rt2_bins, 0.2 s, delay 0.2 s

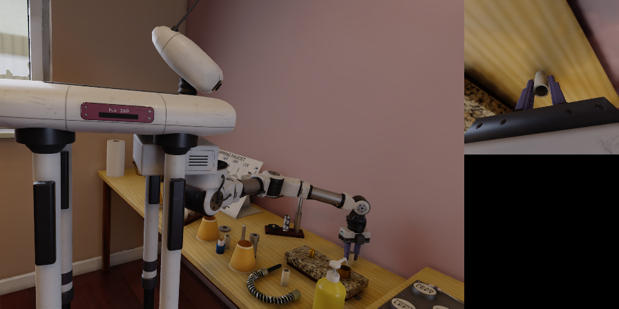R 894 -4 38, 1 0 -100, 97 -22 1, 28. Base. Camera -55 -844 637, 40 90 -19, 92 -39 9

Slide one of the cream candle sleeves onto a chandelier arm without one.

0 128 128 128 128 128 128 201 128 128 128
